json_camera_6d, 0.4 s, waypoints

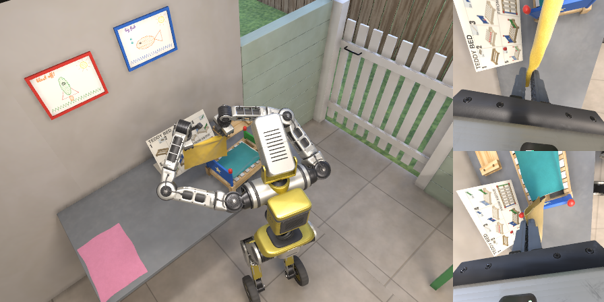R -20 -92 1654, -6 39 92, 59 76 -28, 2. L -204 -24 1614, -6 39 92, 39 86 -34, 11. Base. Camera 1606, -7 -66 -75
{"right": {"position": [-0.020, -0.092, 1.654], "rotation": [0.808, -0.520, 0.276, 0.585, 0.759, -0.284], "gripper": 0.002}, "left": {"position": [-0.204, -0.024, 1.614], "rotation": [0.920, -0.335, 0.201, 0.387, 0.856, -0.342], "gripper": 0.011}, "base": [0.000, 0.000, 0.000]}

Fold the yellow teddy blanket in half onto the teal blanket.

{"right": {"position": [-0.020, -0.092, 1.654], "rotation": [0.808, -0.521, 0.277, 0.586, 0.759, -0.283], "gripper": 0.003}, "left": {"position": [-0.204, -0.024, 1.614], "rotation": [0.920, -0.335, 0.202, 0.387, 0.856, -0.343], "gripper": 0.008}, "base": [0.006, 0.001, 0.181]}
